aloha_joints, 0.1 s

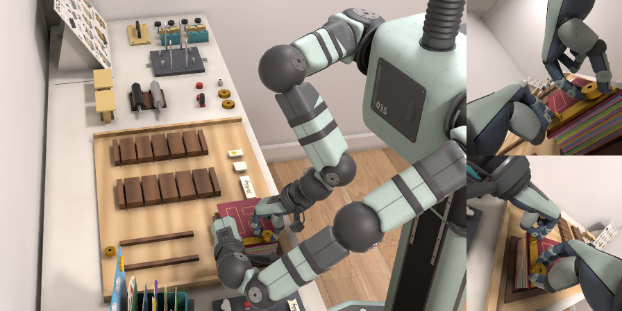R joints 103 -20 45 110 77 4 91, 367 -73 83, 1 0 -100, 57 -82 0, 17, tips 15 24 104, 20 53 105, 6 55 105, -8 37 47. L joints 66 -5 28 28 -63 -47 -50, 436 -112 75, -34 -50 -80, 7 83 -55, 0, tips 18 -37 68, 15 -35 102, 5 -36 63, -8 -34 56. Torso joints 814. Base. Camera 905 812 1087, -36 -71 -60, -89 45 1
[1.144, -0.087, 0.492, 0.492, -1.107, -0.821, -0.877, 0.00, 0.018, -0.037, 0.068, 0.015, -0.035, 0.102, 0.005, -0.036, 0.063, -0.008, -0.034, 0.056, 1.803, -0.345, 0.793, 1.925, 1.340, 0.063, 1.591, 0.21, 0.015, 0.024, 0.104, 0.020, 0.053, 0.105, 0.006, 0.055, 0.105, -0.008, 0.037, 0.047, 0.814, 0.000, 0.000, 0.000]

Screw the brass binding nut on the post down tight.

[1.141, -0.089, 0.485, 0.493, -1.103, -0.817, -0.878, 0.00, 0.019, -0.037, 0.068, 0.016, -0.031, 0.100, 0.005, -0.036, 0.063, -0.008, -0.034, 0.056, 1.797, -0.353, 0.781, 1.730, 1.317, -0.273, 1.803, 0.03, 0.017, 0.036, 0.101, 0.019, 0.049, 0.104, 0.005, 0.050, 0.103, -0.008, 0.037, 0.046, 0.813, 0.000, 0.000, 0.000]
